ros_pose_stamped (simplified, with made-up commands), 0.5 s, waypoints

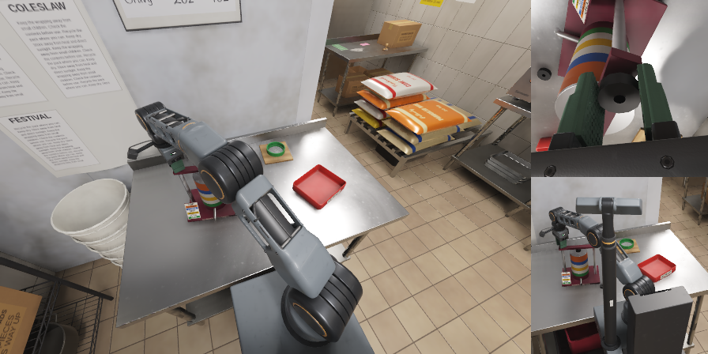R 581 288 257, 0 1 -100, 93 37 0, 30. Base. Head -18 48. Camera 15 142 747, 63 -21 -75, -31 -95 0
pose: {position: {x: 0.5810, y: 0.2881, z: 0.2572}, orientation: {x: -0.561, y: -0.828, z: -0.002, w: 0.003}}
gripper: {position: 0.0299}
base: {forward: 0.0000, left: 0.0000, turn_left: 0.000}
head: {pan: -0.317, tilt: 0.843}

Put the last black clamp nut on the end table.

pose: {position: {x: 0.5792, y: 0.2910, z: 0.2654}, orientation: {x: -0.577, y: -0.817, z: -0.002, w: 0.003}}
gripper: {position: 0.0000}
base: {forward: 0.0007, left: 0.0000, turn_left: 0.000}
